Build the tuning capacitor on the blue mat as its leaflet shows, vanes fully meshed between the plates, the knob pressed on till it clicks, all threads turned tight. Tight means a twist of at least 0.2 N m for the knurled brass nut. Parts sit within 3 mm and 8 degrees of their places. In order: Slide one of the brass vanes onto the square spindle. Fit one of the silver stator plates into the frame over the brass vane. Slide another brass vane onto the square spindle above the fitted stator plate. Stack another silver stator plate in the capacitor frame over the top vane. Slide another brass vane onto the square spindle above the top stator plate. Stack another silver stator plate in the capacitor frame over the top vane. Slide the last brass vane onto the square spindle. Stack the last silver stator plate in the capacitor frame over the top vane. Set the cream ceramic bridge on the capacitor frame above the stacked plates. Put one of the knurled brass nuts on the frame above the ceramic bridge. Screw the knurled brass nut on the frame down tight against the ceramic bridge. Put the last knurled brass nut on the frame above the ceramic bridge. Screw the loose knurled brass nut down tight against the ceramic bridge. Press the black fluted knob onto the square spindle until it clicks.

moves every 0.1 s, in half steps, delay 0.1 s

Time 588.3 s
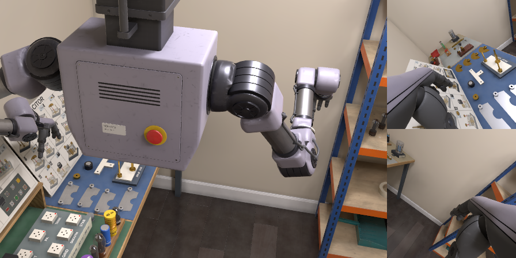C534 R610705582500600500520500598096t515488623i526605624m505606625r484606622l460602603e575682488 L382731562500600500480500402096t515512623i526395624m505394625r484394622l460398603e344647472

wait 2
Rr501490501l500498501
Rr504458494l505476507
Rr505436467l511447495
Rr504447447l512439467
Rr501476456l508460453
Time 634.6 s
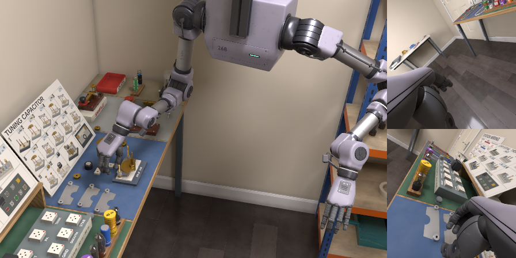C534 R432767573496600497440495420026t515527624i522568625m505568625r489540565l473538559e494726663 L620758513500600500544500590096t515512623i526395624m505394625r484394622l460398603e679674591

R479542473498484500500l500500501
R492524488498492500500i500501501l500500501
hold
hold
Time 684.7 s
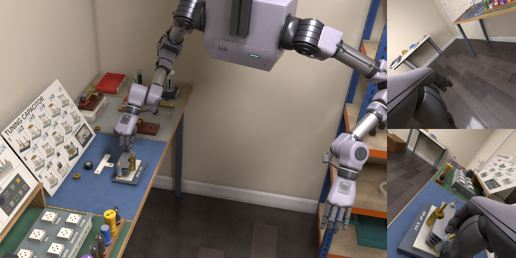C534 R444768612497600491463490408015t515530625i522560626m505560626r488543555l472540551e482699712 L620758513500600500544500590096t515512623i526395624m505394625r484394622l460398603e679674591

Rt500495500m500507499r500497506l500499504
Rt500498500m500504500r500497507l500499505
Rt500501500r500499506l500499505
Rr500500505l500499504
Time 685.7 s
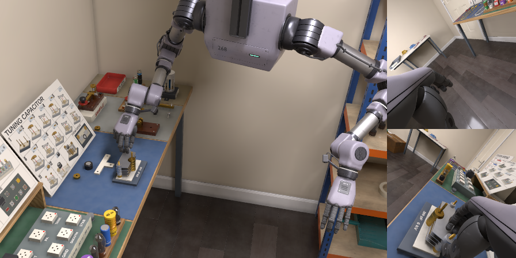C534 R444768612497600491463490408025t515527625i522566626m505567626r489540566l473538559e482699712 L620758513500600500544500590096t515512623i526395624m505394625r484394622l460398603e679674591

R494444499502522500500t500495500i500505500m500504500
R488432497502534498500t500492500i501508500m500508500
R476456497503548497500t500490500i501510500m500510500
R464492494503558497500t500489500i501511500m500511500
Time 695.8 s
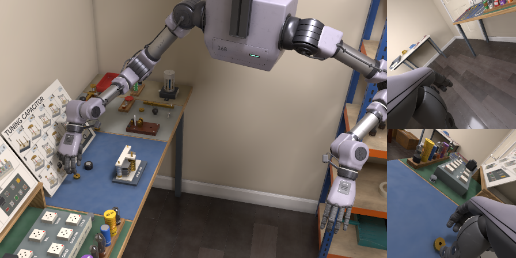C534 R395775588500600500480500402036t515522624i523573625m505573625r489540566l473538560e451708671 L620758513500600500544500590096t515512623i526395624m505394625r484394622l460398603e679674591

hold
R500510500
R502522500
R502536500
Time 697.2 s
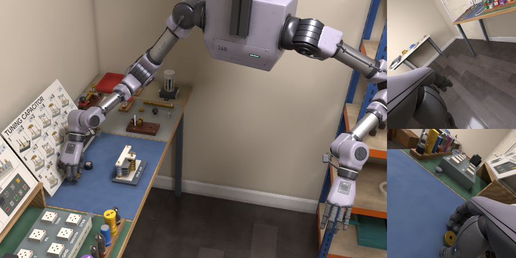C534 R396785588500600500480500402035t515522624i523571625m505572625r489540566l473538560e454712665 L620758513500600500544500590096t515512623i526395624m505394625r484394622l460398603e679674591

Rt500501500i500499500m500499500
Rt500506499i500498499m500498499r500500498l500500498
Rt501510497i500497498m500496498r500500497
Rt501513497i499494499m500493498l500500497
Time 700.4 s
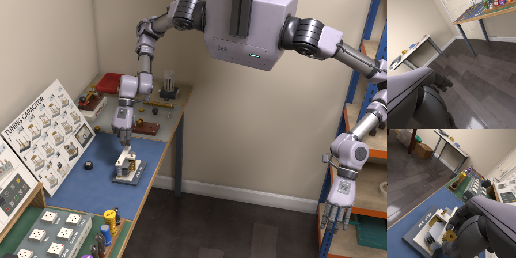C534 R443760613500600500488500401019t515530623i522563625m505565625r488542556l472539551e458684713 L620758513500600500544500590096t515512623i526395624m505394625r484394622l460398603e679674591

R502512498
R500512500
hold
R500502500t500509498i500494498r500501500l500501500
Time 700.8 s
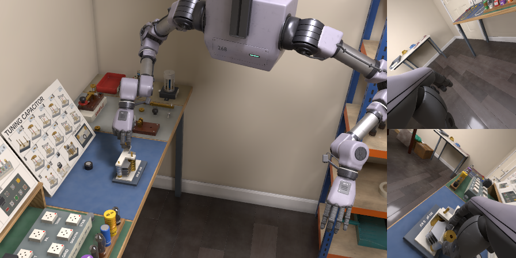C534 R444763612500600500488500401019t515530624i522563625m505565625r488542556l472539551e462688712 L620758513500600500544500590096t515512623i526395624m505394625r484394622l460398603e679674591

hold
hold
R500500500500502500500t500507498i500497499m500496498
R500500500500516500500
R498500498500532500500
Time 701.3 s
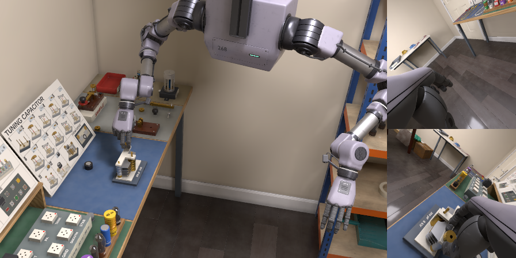C534 R444763612500600500484500401019t515530624i522563625m505564625r488543556l472540551e464690712 L620758513500600500544500590096t515512623i526395624m505394625r484394622l460398603e679674591

R498500498500548500500
R498498498502564500500
R498500498502586500500
R498500498500604500500
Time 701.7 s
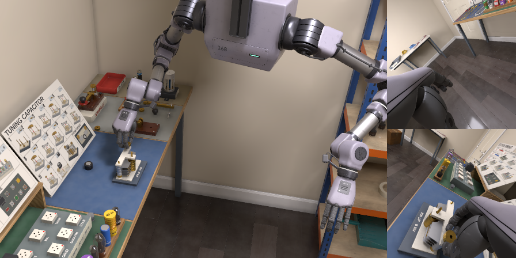C534 R444762612500600500450500413019t515529624i522563625m505564624r488543556l472540551e478699710 L620758513500600500544500590096t515512623i526395624m505394625r484394622l460398603e679674591

R498500500500614502500
R496500499502616502500t501510498i500496499m500495499
R498500500502618500500t501511497i500495498m500494498
R498500502502616500500t501512497
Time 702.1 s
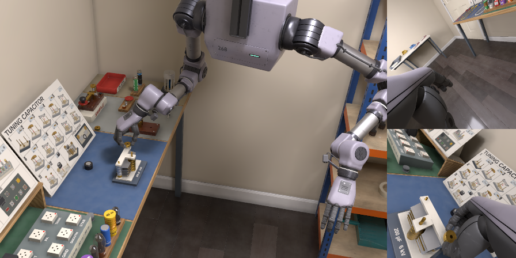C534 R443763611501600499403500476019t514530624i522563625m505565625r488543556l472540551e509717690 L620758513500600500544500590096t515512623i526395624m505394625r484394622l460398603e679674591

R497500503502616500500m500493497
R500500502504614501500t501508498i500496499m500495498
R500500502504594501500t500503500i500498500m500498500
R500500502502570500500t500499500i500500501m500501500
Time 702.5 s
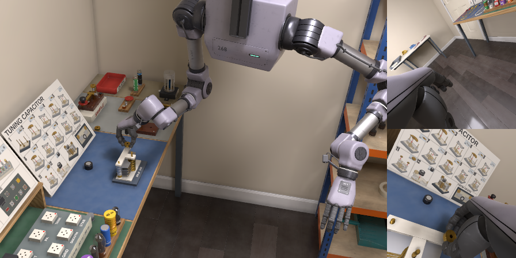C534 R443763611500600499416500554019t515530624i522564625m505565625r488543556l472540551e514725666 L620758513500600500544500590096t515512623i526395624m505394625r484394622l460398603e679674591

R501500504502534498500i500501500
R501500504502502498500t500499500m500501500
R502502502500470500500t500499500i500501499m500501500
R500502500500442500500t500498500i500502500m500503500
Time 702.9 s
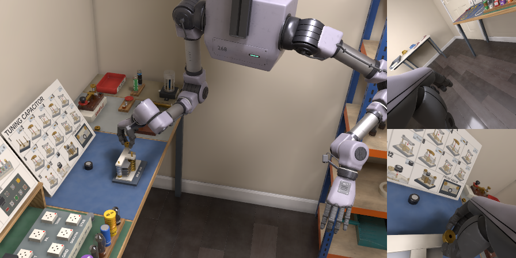C534 R443762612500600500427500568023t515528624i522566625m505566625r488543556l472540551e510726659 L620758513500600500544500590096t515512623i526395624m505394625r484394622l460398603e679674591

R500500500500414500500i500502500m500502500
R500500500500394500500i500501500
R502500502498384500500t500498500i500501500m500501500r500498504l500499504
R502498502498382500500i500501500r500497506
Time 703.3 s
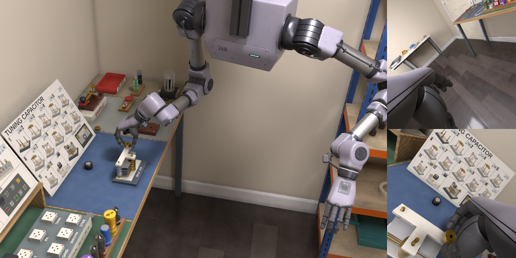C534 R443763612500600501401500513026t515526624i522567625m505568625r488543556l472540551e515723672 L620758513500600500544500590096t515512623i526395624m505394625r484394622l460398603e679674591

R500496502498380502500i500502500r500497507l500499504
R498498500498382502500r500499506l500499504
R500498500498380500500r500500504l500499504
R500498500498382498500
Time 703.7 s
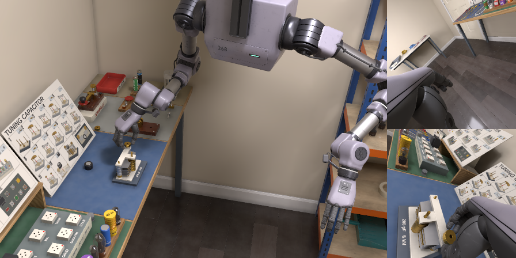C534 R443763612499600501424500435029t515525624i522569625m505569625r489540564l473539557e502713698 L620758513500600500544500590096t515512623i526395624m505394625r484394622l460398603e679674591

R502498500498382498500r500500501l500499502
R502498500498386498500
R500498500498394498500
R498498500498400498500
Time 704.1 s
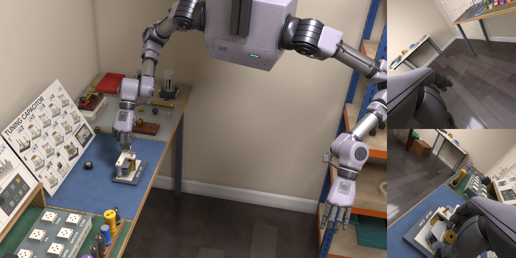C534 R443763612499600501495501400029t515525624i522569625m505569625r489540566l473537559e464691712 L620758513500600500544500590096t515512623i526395624m505394625r484394622l460398603e679674591

R498500500500402498500
R498500500500404498500
R500498498498404498500t500501500m500499500
R502496498499418496500t500504500i500497500m500496500
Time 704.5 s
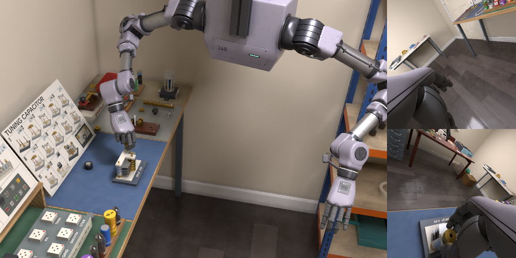C534 R443763613499600501560501420029t515525624i522569625m505569625r489540566l473537559e442677702 L620758513500600500544500590096t515512623i526395624m505394625r484394622l460398603e679674591

R504496499501438496500
R502498498500466498500t500504500i500497500m500496500
R500498500500498500500t500499500i500497500
R500500500500532500500t501504499i500501500m500499500
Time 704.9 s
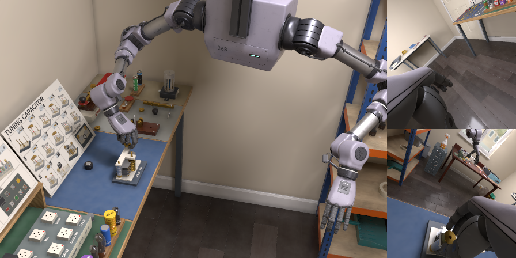C534 R443763612500600500584500446023t515527624i522566625m505565625r489540566l473537559e443687696 L620758513500600500544500590096t515512623i526395624m505394625r484394622l460398603e679674591

R500500500500560500500t501509498i500498500m500498499r500501498l500500498
R500502500500580500500t501515496i500495499m500494498r500500497
R502500500500590500500l500500497
R504498499498596500500t502512497i500494499m500493498r500500497
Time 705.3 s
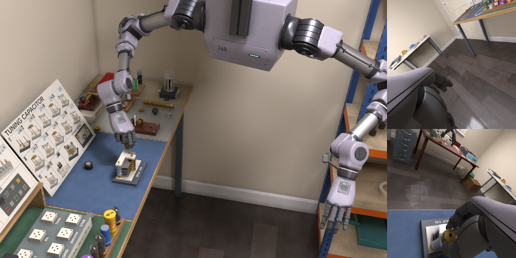C534 R443763612499600501552501415019t514530624i522566625m505564625r489540563l473537558e441678701 L620758513500600500544500590096t515512623i526395624m505394625r484394622l460398603e679674591

R505498497498596500500r500500497l500500498
R505500497498602500500l500500498
R503500497498610502500r500500497l500500498
R503498497500616502500
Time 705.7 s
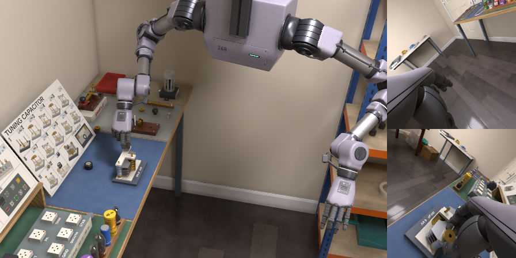C534 R443763612501600501485501401019t514530624i522565625m505563625r489540560l473537555e458687711 L620758513500600500544500590096t515512623i526395624m505394625r484394622l460398603e679674591

R503500497500616502500t503511497m500495498r500501497l500501498
R501500496500618502500t503510497i500496498m500496498l500501498
R501500496500618502500t503509498i500497499r500501498
R501500496502618502500r500501499l500501498
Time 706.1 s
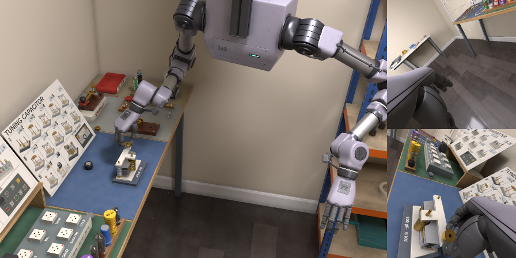C534 R443763612501600500418500443019t514530624i522565625m505563625r488541557l473538553e496710702 L620758513500600500544500590096t515512623i526395624m505394625r484394622l460398603e679674591

R499498496502620500500t503512497i500495499m500495498r500501499
R499498496502616500500t503513497r500502499l500501499
R498500498502618500500i499493498m500494498l500501499
R498500498502612502500t502508498i500496499m500496499r500501500l500501500
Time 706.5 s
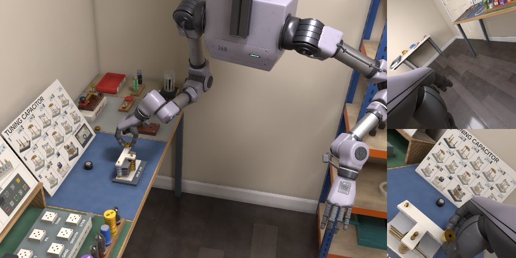C534 R443763612501600500403501523019t515530624i522565625m505563625r488543556l472539551e515722676 L620758513500600500544500590096t515512623i526395624m505394625r484394622l460398603e679674591

R498498498502590502500t500501500i500499500m500499500r500499501l500499500
R498498498502562500500t500499500i500501500m500501500
R498498498502532498500i500501500m500501500l500499500
Rt501499500i500502500m500501500
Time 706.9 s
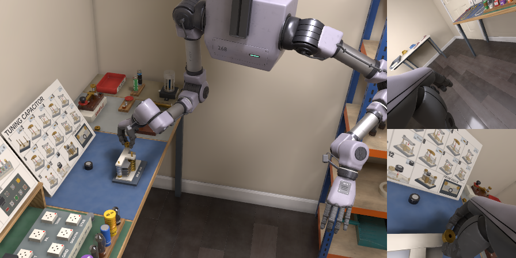C534 R443763612500600500430500571022t514528624i522566625m505564625r488542557l473539551e510726659 L620758513500600500544500590096t515512623i526395624m505394625r484394622l460398603e679674591

R500500500m500501500
R500500500500500500500t500497499i500503500m500503499
Ri500501500
R500500500t500498500m500502500l500500501
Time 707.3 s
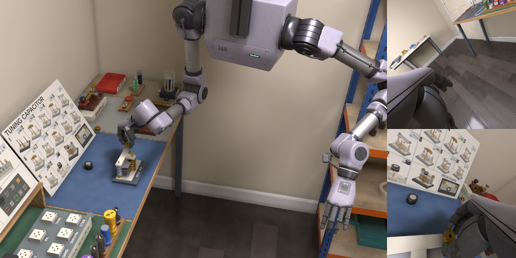C534 R443763612500600500431500573026t514527624i522568625m505567625r488542557l473539551e509726658 L620758513500600500544500590096t515512623i526395624m505394625r484394622l460398603e679674591

R500500500500498500500m500502500r500498504l500499504
R498500500500496500500t501499501i500501500m500501501r500498506l500499506
R500500500500484500500r500498506l500500506
R500500500500460500500r500500505l500500504
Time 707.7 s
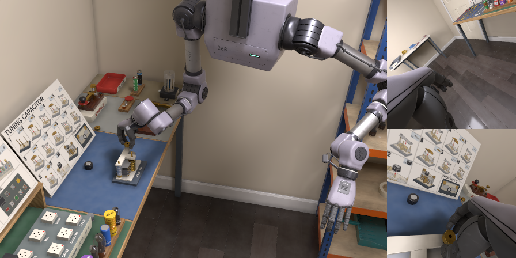C534 R443763612500600500429500571029t515525624i522569625m505569625r489540561l473538556e509726658 L620758513500600500544500590096t515512623i526395624m505394625r484394622l460398603e679674591

R502500500500434500500r500500504l500500503
R502500502500408500500
R500500502498390500500
R500500502498384500500m500501500
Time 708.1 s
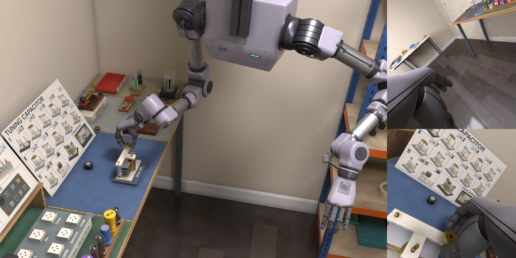C534 R443763612501600501403500526030t515524625i522569625m505569625r489540566l473538559e514724668 L620758513500600500544500590096t515512623i526395624m505394625r484394622l460398603e679674591

R500498500498384502500
R502498500498382502500
R502498502498384500500
R500500500498382500500
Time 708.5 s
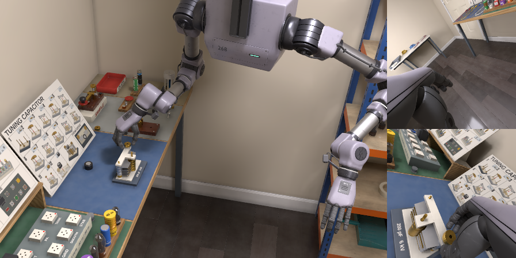C534 R443763612500600501415500447030t515524625i522569625m505570625r489540566l473538559e506716693 L620758513500600500544500590096t515512623i526395624m505394625r484394622l460398603e679674591

R500498500498382500500
R500500500498382498500
R500500500498386498500
R498498500498396498500
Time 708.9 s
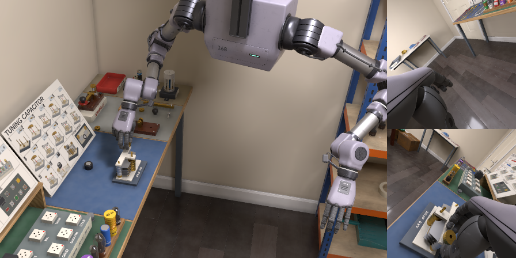C534 R443763612499600500482500402030t515524625i522569625m505570625r489540566l473538559e471695711 L620758513500600500544500590096t515512623i526395624m505394625r484394622l460398603e679674591

R500498500500402498500
R498500502502406498500
R498500502502404498500
R500498500500408498500t500504500i500498500m500496500
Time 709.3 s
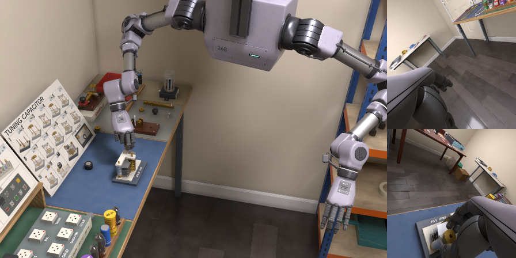C534 R443763612499600501549501413030t515524625i522569625m505570625r489540566l473538559e443677704 L620758513500600500544500590096t515512623i526395624m505394625r484394622l460398603e679674591

R504496499499422496500t500505500i500496500m500495500
R502498498499444496500t500505500i500496500m500495500
R500498500500476498500t500502499i500499500m500499499
R500498500502510498500t500506499i500499500m500498499r500500499l500500499
